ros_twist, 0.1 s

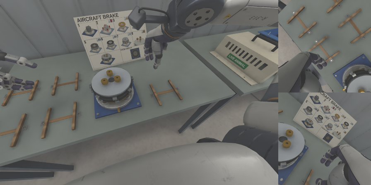R 419 -168 237, 0 0 -100, 100 2 0, 38, tips 15 20 124, 24 73 125, 7 73 125, -10 40 66, -22 39 59. L 445 226 253, -1 -76 -64, 0 -64 76, 70, tips 15 -4 124, 24 -89 125, 6 -89 125, -10 -40 66, -21 -39 60. Base. Head -17 53. Camera 121 -23 475, 58 -18 -80, -30 -95 0

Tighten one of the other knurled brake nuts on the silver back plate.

right_twist: {linear: {x: 0.000, y: 0.000, z: 0.000}, angular: {x: 0.00, y: 0.00, z: 0.00}}
right_gripper: {position: 0.038}
right_thumb: {thumb_x: 0.000, thumb_y: 0.000, thumb_z: 0.000}
right_index: {index_x: 0.000, index_y: 0.000, index_z: 0.000}
right_middle: {middle_x: 0.000, middle_y: 0.000, middle_z: 0.000}
right_ring: {ring_x: 0.000, ring_y: 0.000, ring_z: 0.000}
right_little: {little_x: 0.000, little_y: 0.000, little_z: 0.000}
left_twist: {linear: {x: 0.000, y: 0.000, z: 0.000}, angular: {x: 0.00, y: 0.00, z: 0.00}}
left_gripper: {position: 0.069}
left_thumb: {thumb_x: 0.000, thumb_y: 0.000, thumb_z: 0.000}
left_index: {index_x: 0.000, index_y: 0.000, index_z: 0.000}
left_middle: {middle_x: 0.000, middle_y: 0.000, middle_z: 0.000}
left_ring: {ring_x: 0.000, ring_y: 0.000, ring_z: 0.000}
left_little: {little_x: 0.000, little_y: 0.000, little_z: 0.000}
cmd_vel: {linear: {x: 0.000, y: 0.000}, angular: {z: 0.00}}
head: {pan: 0.00, tilt: 0.00}
